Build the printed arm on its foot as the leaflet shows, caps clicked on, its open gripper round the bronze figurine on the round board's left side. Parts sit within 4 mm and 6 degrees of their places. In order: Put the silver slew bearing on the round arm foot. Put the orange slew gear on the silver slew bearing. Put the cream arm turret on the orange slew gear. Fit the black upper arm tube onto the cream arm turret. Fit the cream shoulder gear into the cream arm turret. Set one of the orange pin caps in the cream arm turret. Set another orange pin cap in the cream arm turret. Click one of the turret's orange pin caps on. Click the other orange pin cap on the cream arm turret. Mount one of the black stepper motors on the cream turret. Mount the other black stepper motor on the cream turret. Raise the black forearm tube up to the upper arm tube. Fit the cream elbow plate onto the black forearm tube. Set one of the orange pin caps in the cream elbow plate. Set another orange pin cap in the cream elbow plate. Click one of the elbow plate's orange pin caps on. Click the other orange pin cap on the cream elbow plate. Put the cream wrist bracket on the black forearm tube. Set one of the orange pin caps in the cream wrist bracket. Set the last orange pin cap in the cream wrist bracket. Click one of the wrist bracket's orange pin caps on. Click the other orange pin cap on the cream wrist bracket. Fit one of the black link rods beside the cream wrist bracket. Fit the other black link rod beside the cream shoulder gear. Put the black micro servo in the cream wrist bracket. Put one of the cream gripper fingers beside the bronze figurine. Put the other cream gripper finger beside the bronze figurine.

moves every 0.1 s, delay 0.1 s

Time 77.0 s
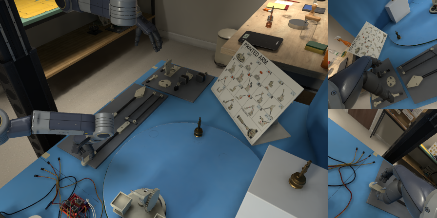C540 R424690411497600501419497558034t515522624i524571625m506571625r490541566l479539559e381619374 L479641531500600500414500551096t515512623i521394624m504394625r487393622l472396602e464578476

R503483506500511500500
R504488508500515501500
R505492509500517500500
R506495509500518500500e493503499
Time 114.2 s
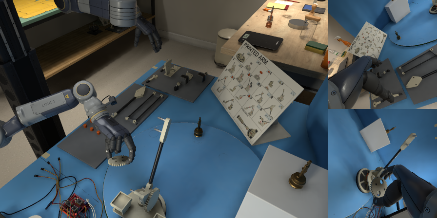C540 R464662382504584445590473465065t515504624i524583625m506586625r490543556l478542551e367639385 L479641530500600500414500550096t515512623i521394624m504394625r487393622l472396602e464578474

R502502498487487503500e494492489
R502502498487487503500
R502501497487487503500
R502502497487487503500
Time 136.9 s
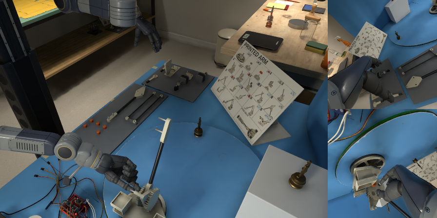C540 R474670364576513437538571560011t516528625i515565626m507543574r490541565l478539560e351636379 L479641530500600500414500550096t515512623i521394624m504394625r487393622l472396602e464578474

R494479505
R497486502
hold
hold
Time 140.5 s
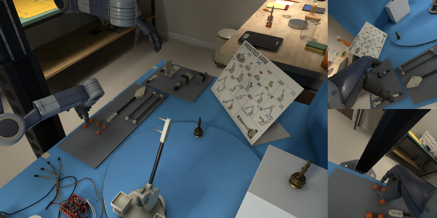C540 R412689458500600501429500571012t515528625i515566626m507544574r490540566l478539560e382635387 L479641530500600500414500550096t515512623i521394624m504394625r487393622l472396602e464578474

hold
R498503500
R498507500
R497512500
R497515501499500500500
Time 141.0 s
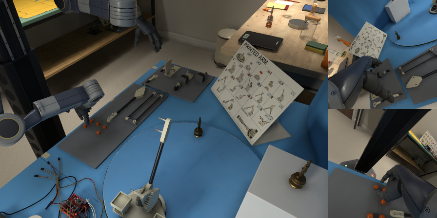C540 R411693458500600500429500571012t515528625i515566626m507544574r490540566l478539560e381635387 L479641530500600500414500550096t515512623i521394624m504394625r487393622l472396602e464578474

R498515500
R498512500
R499508500
R499504501
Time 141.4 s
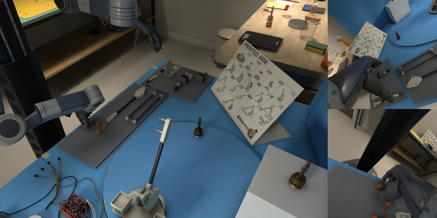C540 R411698458500600500429500571012t515527625i515566626m507544574r490540566l478539560e380636388 L479641530500600500414500550096t515512623i521394624m504394625r487393622l472396602e464578474

R499502501
hold
Rt500500499i500501500
hold
Rt500506500i500496500
Rt500505500
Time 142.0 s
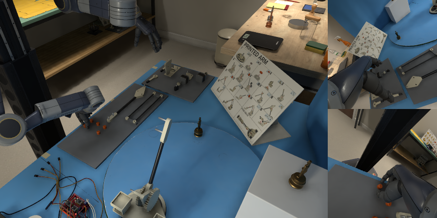C540 R411698458500600500429500571011t515528624i515565625m507544574r490540566l478539560e380636388 L479641530500600500414500550096t515512623i521394624m504394625r487393622l472396602e464578474

Ri500496500
Rt500505500i500494500
Ri501494500
Rt500504500i501493500
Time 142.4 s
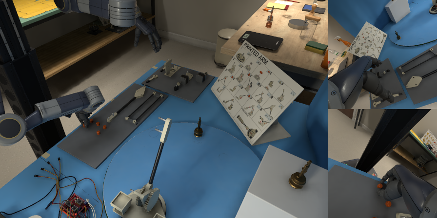C540 R410698459499600500429499570004t515534625i515562626m507544574r490540566l478539560e380637388 L479641531500600500414500550096t515512623i521394624m504394625r487393622l472396602e464578474

Rt500503500i501491499
Rt500504499i501492498
Rt501508497i502488496m500500498r500501498l501501498
Rt501512495i502485494m500500497r500500497
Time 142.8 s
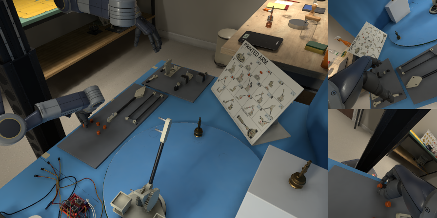C540 R410698459499600500429499571002t515535625i515561627m507544574r490540566l479539559e380637388 L479641531500600500414500550096t515512623i521394624m504394625r487393622l472396602e464578474

R501502498t501511496m500500497l501501497
R501500498t501511497i503484495m500500497r500500497
R501497498m500500497r500500497l500500498
R500490499m500500497r500500497l500500498
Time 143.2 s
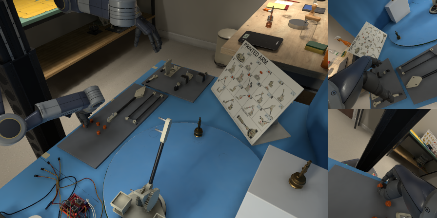C540 R411697458500600500429500571002t515534625i517559626m507544569r490540562l479540556e381636388 L479641530500600500414500550096t515512623i521394624m504394625r487393622l472396602e464578474

R500484498500500499500t501513496i501487495m500500497r500500497l500500498
R503481494499500496500
R507480488498502493500t502513496m500500497r500501497l500501498
R512483480497503490500e490493486
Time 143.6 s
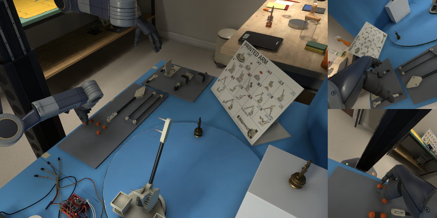C540 R413690455505600498430505571002t515534625i516558626m507544567r490540559l479540554e380634384 L479641531500600500414500550096t515512623i521394624m504394625r487393622l472396602e464578474

R517487473496504487500
R520489469496505485500i502488496m500500497r500501498l500501498
R521491467495505483500
R522493466495505482500
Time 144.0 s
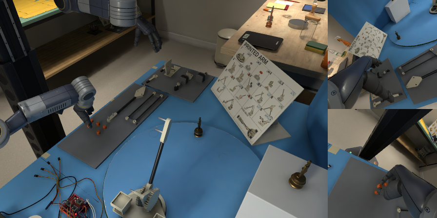C540 R423684442527596491439525575002t515534625i516558626m507544564r490542557l478541551e373630377 L479641530500600500414500550096t515512623i521394624m504394625r487393622l472396602e464578474

R522493466495505483500m500501499r499501499
R522492466495505483500
R523493466495505482500
R523493466495505482500e477499495
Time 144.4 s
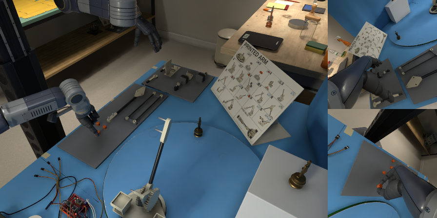C540 R434681426550584481454545577003t515534625i516559626m507545563r490542556l478542551e363626371 L479641530500600500414500550096t515512623i521394624m504394625r487393622l472396602e464578474

R523493466495505483500
R523493467495505483500
R523493466495505482500
R523494466495505482500
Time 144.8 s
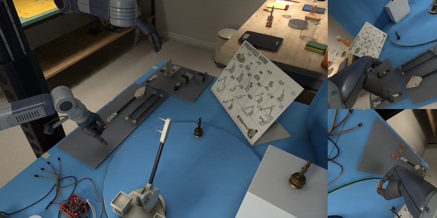C540 R445677410569566470474560576003t515534625i516559626m507545563r490542556l478542551e353626370 L479641530500600500414500550096t515512623i521394624m504394625r487393622l472396602e464578474

R523494466494505482500
R523493467495506482500
R523493467495506482500
R524494467495505482500
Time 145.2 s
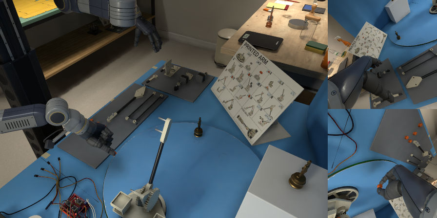C540 R458673392582540458501571571003t515534625i516559626m507545563r490542556l478542551e346629373 L479641530500600500414500550096t515512623i521394624m504394625r487393622l472396602e464578474

R524494467495505482500
R524494466495505482500
R524494467495505483500e502508508
R524494468496505484500e507506506
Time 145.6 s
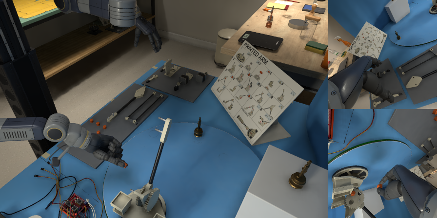C540 R467670378585518451523573565003t515534625i516559626m507545563r490542556l478542551e344633377 L479641530500600500414500550096t515512623i521394624m504394625r487393622l472396602e464578474

R524495472496504486500
R521497477497503489500
R517498484498502493500e514505503
R512498490499501496500e511502501
